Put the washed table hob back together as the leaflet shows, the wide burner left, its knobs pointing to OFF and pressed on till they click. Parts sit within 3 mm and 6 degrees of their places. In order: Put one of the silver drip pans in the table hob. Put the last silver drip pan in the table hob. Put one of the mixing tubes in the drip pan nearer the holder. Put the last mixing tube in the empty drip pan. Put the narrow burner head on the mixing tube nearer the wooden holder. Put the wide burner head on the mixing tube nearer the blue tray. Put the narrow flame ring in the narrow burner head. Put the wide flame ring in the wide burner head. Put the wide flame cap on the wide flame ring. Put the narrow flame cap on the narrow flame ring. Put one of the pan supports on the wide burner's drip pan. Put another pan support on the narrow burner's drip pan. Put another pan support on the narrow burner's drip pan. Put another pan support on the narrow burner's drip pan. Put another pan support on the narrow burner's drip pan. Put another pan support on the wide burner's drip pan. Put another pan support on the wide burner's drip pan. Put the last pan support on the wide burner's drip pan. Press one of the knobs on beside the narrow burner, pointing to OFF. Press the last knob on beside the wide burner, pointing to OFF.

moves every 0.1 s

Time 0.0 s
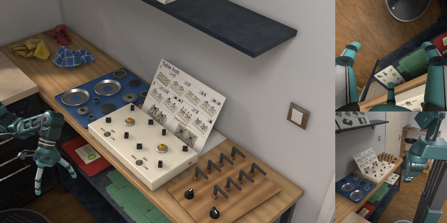C539 R390801526500600500543500590148t500416653i573542653m427542653e342770566

hold
R501499504501496500500
R503498510502490501500
R506496519504481502500
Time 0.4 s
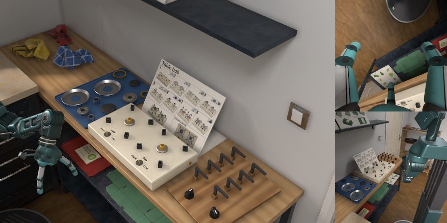C539 R391801529499600502535499594148t500416653i573542653m427542653e342770567

R508494527505474503500
R509491532504468503500
R510490535504464502500
R510489536503461501500
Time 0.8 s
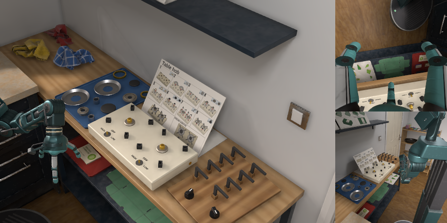C539 R394797543493600506488493599148t500416653i573542653m427542653e342772571

R511488536501461500500
R511488535499464498500
R511488533499468497500
R510488529499473496500
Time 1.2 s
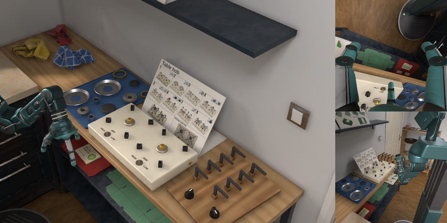C539 R399792557493600501441495581148t500416653i573542653m427542653e340773578

R509490525499479495500
R507493520500485495500
R505494515501490496500
R503496509501495498500
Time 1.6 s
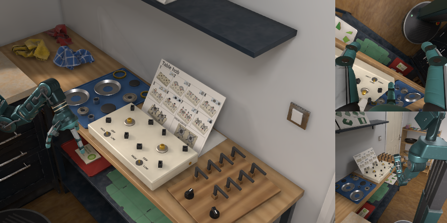C539 R402789564500600500426500567148t500416653i573542653m427542653e339774581

R502498504500498499500
R501500501
hold
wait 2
B500500495
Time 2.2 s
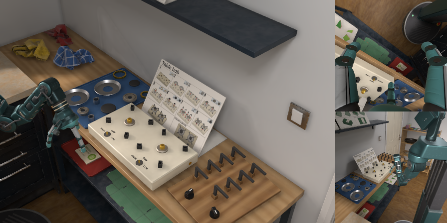C539 R402789565500600500425500567148t500416653i573542653m427542653e339774581

B500500483
B500500466
R500500499 B500500450
R500500498 B500500438
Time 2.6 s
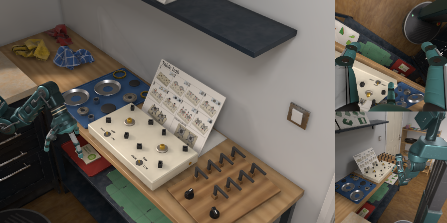C539 R402789558500600499430500571148t500416653i573542653m427542653e340774577

B500500431
B500500428
B500500429
B500500435
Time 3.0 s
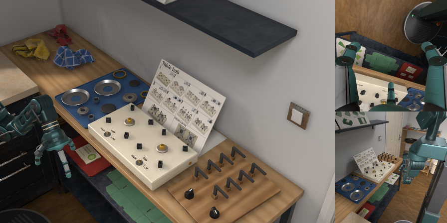C539 R397789532500600500447500585148t500416653i573542653m427542653e341774566

B500500446
B500500461
B500500478
B503500493
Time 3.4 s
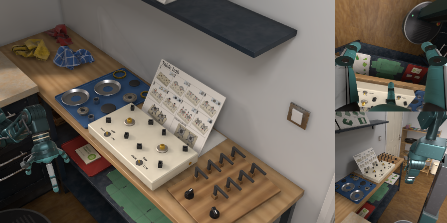C539 R392789519500600500458500591148t500416653i573542653m427542653e340774559

R500500502 B515500500
B531500501
B545500500
B552500500
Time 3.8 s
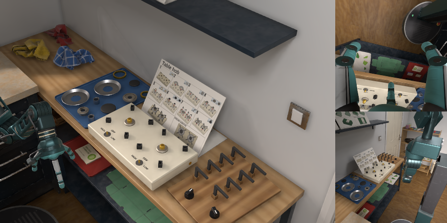C539 R399789526500600500458500591148t500416653i573542653m427542653e349774567

B552500500
B545500500
B531500500
B514500500
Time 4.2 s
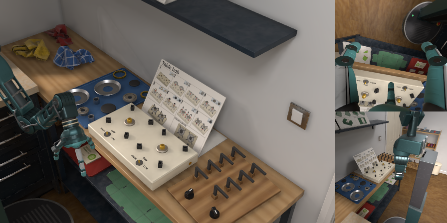C539 R414789539499600499458500591148t500416653i573542653m427542653e363774579

hold
B500500500
B502500500
B503500500
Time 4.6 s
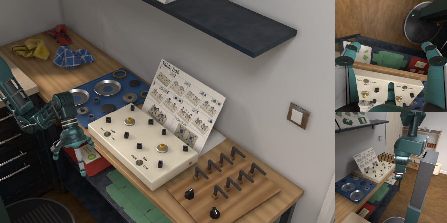C539 R414789539500600500458500591148t500416653i573542653m427542653e363774579

B504500500
B505500500
B507500500
B507500500
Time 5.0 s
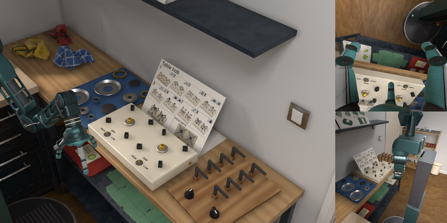C539 R416789541500600500458500591148t500416653i573542653m427542653e365774581

B508500500
B508500500
B509500500
B509500500
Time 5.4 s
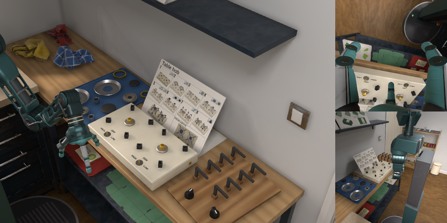C539 R419789543500600500458500591148t500416653i573542653m427542653e368774583

B510500500
B511500500
B511500500
B511500500
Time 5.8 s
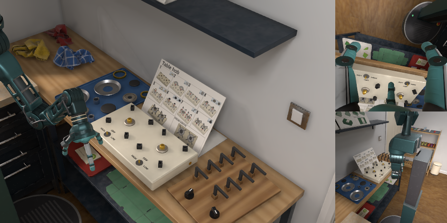C539 R422789546500600500458500591148t500416653i573542653m427542653e371774586

B511500500
B511500500
B511500500
B511500500
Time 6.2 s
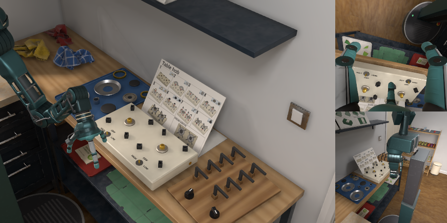C539 R425789549500600500458500591148t500416653i573542653m427542653e374774589

B511500499
B511500499
B511500500
B510500500
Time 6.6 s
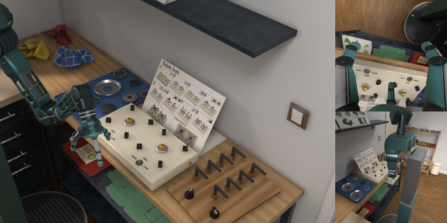C539 R429789551500600500458500591148t500416653i573542653m427542653e378774592

B510500500
B509500500
B508500500
B507500500
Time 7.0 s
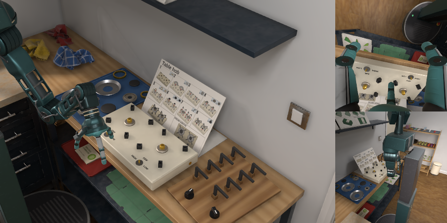C539 R432789554500600500458500591148t500416653i573542653m427542653e381774594

B507500500
B506500500
B505500500
B504500500
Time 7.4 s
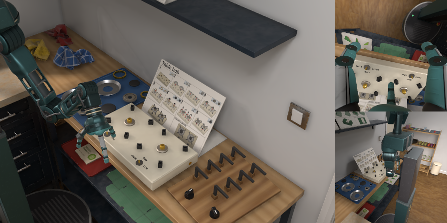C539 R434789556500600500458500591148t500416653i573542653m427542653e383774596

B503500500
B502500500
hold
hold
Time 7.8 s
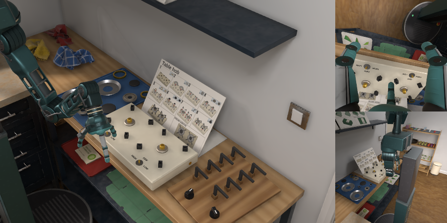C539 R434789556500600500458500591148t500416653i573542653m427542653e383774596

hold
hold
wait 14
R498498511500497500500
R495497524500494500500
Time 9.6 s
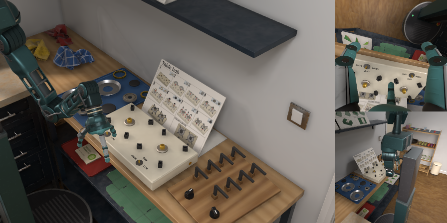C539 R434789557500600500457500590148t500416653i573542653m427542653e383775597

R492499541500490500500
R490503552500487500500
R488506560500483500500
R487508562501481500500
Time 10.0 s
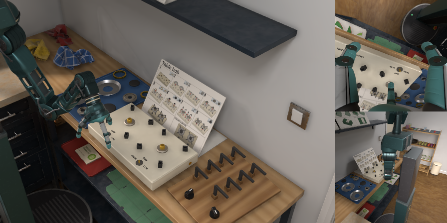C539 R430790577500600499441501581148t500416653i573542653m427542653e376779607

R487509562501479501500
R487510561501478501500
R487510560501477500500
R485510559501476500500
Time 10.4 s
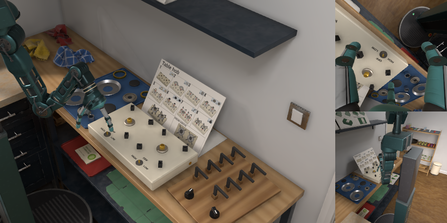C539 R425793599500600499422501563148t500416653i573542653m427542653e365784616

R483510558501475500500
R482510557501474500500
R481509556501474501500
R479509555501473501500
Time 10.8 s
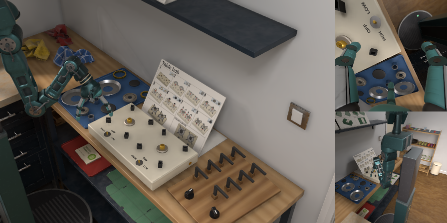C539 R417797626500600499404501527148t500416653i573542653m427542653e354785619

R478509554501472500500
R477510553502472500500
R475509552502472501500
R474509552501472501500
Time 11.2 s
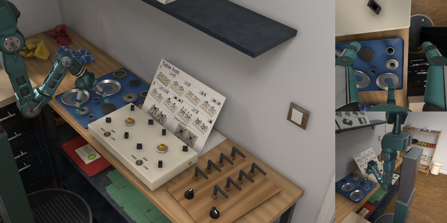C539 R409801645500600499400500492148t500416653i573542653m427542653e347786618

R473509551501472500500
R471511551501472500500
R470512552501473501500
R470514552501474501500
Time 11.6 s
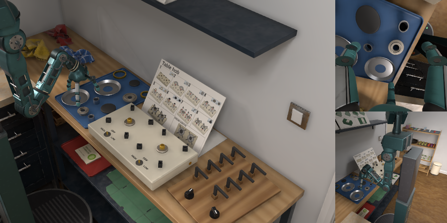C539 R395805668501600499414500450148t500416653i573542653m427542653e347786618

R471517550501477501500
R474520546501480501500
R479522537502484501500
R485524527502488501500
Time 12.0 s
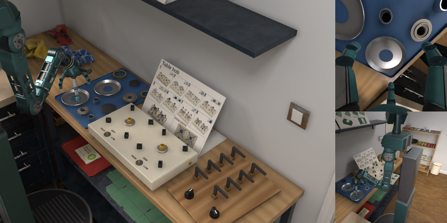C539 R384813687500600499432499427148t500416653i573542653m427542653e348786621

R491522515501493500500
R496518507
R499510502
hold
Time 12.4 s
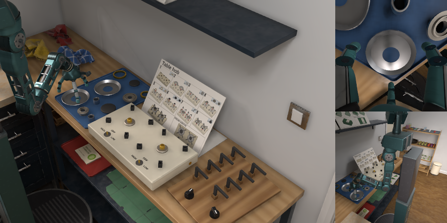C539 R382820691500600499437500423148t500416653i573542653m427542653e347786620

hold
hold
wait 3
R500505500
R500509501
